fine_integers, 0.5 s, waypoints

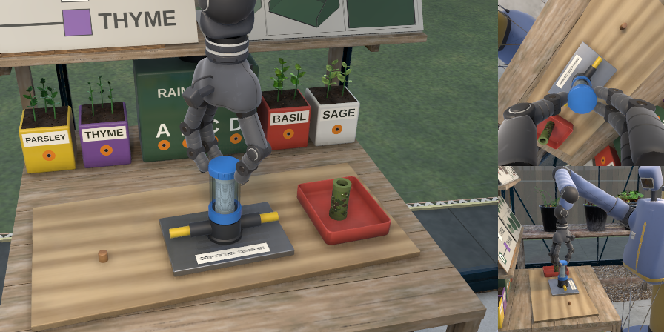R 659 104 163, 0 0 -100, 89 45 0, 42, tips 0 -33 176, 15 31 178, -15 32 178. Camera -59 382 648, 77 -34 -54, -39 -92 3
65867,10375,16343,-16398,-26791,-37,4216,0,-3278,17605,1517,3147,17762,-1517,3230,17802

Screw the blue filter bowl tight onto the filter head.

66018,10256,16305,-11220,-29279,-21,5561,0,-4030,17613,1517,3794,17769,-1517,3876,17808
